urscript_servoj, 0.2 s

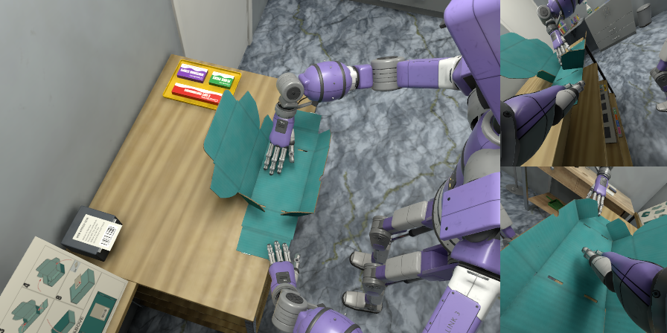R joints 57 26 -45 74 68 -80 -57, 482 -121 870, -5 -19 -98, 6 98 -19, 30, tips 55 104 75, 27 143 97, 4 155 100, -18 145 98. L joints 35 68 -48 94 104 -46 -69, 377 298 849, 2 -1 -100, -37 93 -2, 29, tips 55 -104 74, 27 -144 97, 4 -153 102, -17 -145 97. Torso joints 510. Base. Camera 379 555 1994, 15 -45 -88, -96 -29 -2
servoj([0.9926, 0.4575, -0.7940, 1.2943, 1.1898, -1.4031, -0.9956]) # right
rq_move(175) # right
set_thumb([0.055, 0.104, 0.075]) # right
set_index([0.027, 0.143, 0.097]) # right
set_middle([0.004, 0.155, 0.100]) # right
set_ring([-0.018, 0.145, 0.098]) # right
servoj([0.6079, 1.1847, -0.8313, 1.6326, 1.8157, -0.8038, -1.1984]) # left
rq_move(177) # left
set_thumb([0.055, -0.104, 0.074]) # left
set_index([0.027, -0.144, 0.097]) # left
set_middle([0.004, -0.153, 0.102]) # left
set_ring([-0.017, -0.145, 0.097]) # left
set_torso([0.510])
set_base([0.000, 0.000, 0.0000])

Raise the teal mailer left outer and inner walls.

servoj([0.9958, 0.4478, -0.8145, 1.2862, 1.1580, -1.4053, -0.9726]) # right
rq_move(183) # right
set_middle([0.002, 0.148, 0.107]) # right
servoj([0.5825, 1.2909, -0.8494, 1.7926, 1.7195, -0.7290, -0.9729]) # left
rq_move(194) # left
set_middle([0.008, -0.140, 0.114]) # left
set_base([0.000, 0.000, 0.0001])
